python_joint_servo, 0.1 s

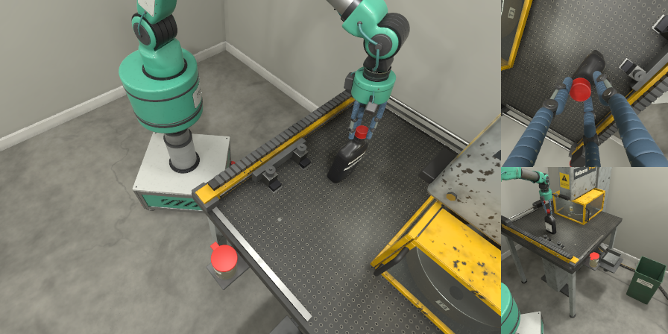R joints 30 24 23 68 0 58 -150, 780 -435 240, 13 -7 -99, -86 -51 -7, 44. Torso joints 161. Camera 466 -1053 878, -2 58 -82, 100 7 3
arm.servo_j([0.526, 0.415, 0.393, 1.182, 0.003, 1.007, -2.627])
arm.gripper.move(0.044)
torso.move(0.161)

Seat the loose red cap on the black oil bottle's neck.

arm.servo_j([0.523, 0.497, 0.351, 1.105, -0.002, 1.149, -2.623])
arm.gripper.move(0.004)
